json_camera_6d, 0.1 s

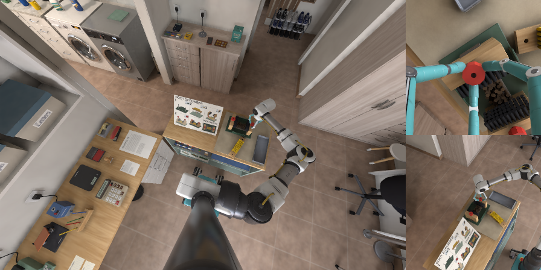R 429 -91 1164, 1 35 94, -99 13 -4, 29, tips 0 -20 199, 18 11 199, -18 11 198. Base. Camera 1185, -1 -36 -93
{"arm": {"position": [0.429, -0.091, 1.164], "rotation": [0.139, 0.926, -0.351, -0.990, 0.133, -0.041], "gripper": 0.029, "thumb": [0.000, -0.020, 0.199], "index": [0.018, 0.011, 0.199], "middle": [-0.018, 0.011, 0.198]}, "base": [0.000, 0.000, 0.000]}

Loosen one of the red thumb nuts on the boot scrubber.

{"arm": {"position": [0.429, -0.092, 1.164], "rotation": [0.737, 0.630, -0.244, -0.676, 0.693, -0.253], "gripper": 0.015, "thumb": [0.000, 0.001, 0.191], "index": [-0.007, -0.005, 0.188], "middle": [0.007, -0.004, 0.188]}, "base": [0.000, 0.000, 0.000]}
